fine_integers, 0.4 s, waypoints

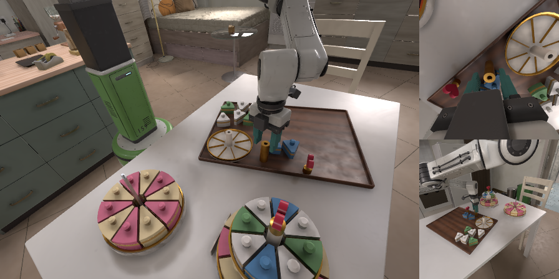R 742 -36 82, 0 0 -100, -99 17 0, 44. Base. Camera 894 -450 484, -50 56 -66, 80 60 -10
74202,-3630,8161,20266,-23975,-1,4438,0,0,0

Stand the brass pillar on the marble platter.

74191,-3640,8212,20213,-24052,-6,2038,-19,-15,0
